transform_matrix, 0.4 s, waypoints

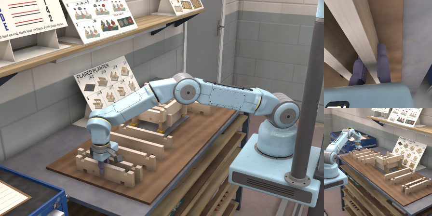R 588 458 47, 0 0 -100, 0 100 0, 16. Base. Camera -175 1385 795, 45 -81 -39, -88 -48 0
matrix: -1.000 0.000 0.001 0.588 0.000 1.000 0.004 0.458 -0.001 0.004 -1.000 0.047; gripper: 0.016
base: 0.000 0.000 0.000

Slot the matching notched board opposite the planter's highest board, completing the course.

matrix: -1.000 0.000 0.002 0.590 0.000 1.000 0.002 0.447 -0.002 0.002 -1.000 0.116; gripper: 0.000
